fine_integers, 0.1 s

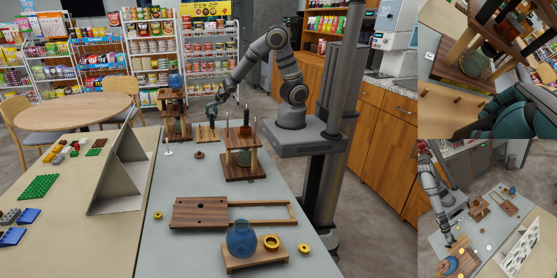R 430 -178 100, 0 0 -100, 79 -61 0, 15, tips 13 24 104, 17 52 105, 3 52 105. Base. Camera 544 1064 615, -6 -89 -46, -99 10 -5
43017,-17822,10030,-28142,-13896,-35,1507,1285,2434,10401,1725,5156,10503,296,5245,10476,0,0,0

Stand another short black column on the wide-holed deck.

42841,-16293,15015,-27899,-14386,-38,51,1297,2977,10254,1789,4890,10342,315,4992,10381,15,-17,0
